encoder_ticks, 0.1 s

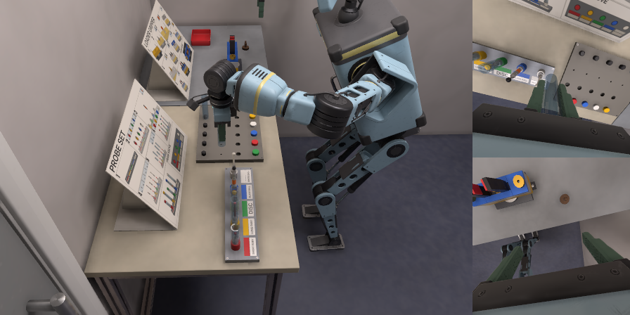R joints 23 110 20 113 114 -96 29, 380 -441 218, 0 0 -100, 0 -100 0, 110. L joints 142 53 -107 86 -75 94 -144, 548 364 171, 1 0 -100, 8 -100 0, 24. Torso joints 404. Base. Camera 516 1237 935, -1 -71 -70, -100 2 0
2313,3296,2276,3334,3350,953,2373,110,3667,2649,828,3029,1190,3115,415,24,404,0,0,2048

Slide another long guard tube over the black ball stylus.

2312,3296,2276,3334,3350,954,2373,110,3687,2718,834,3028,1176,3159,369,0,404,0,0,2048
